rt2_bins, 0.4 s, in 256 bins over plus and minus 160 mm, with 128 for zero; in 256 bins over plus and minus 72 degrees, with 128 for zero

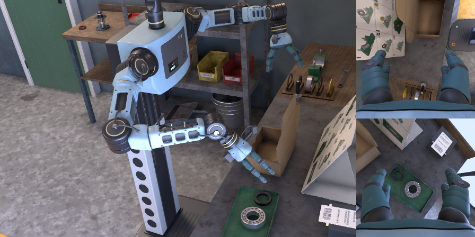R 549 -298 215, 55 24 -80, 65 -72 23, 112, tips 19 -66 131, 19 66 131, -19 66 131, -19 -66 131. L 495 215 322, 25 -31 -92, -97 -5 -24, 112, tips 19 66 131, 19 -66 131, -19 -66 131, -19 66 131. Base. Camera 908 -1330 1160, -44 71 -55, 88 45 -13

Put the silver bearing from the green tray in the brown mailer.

0 108 102 133 130 150 92 0 128 128 128 128 128 128 128 128 128 128 128 128 128 128 128 128 128 128 0 128 128 128 128 128 128 128 128 128 128 128 128 128 128 128
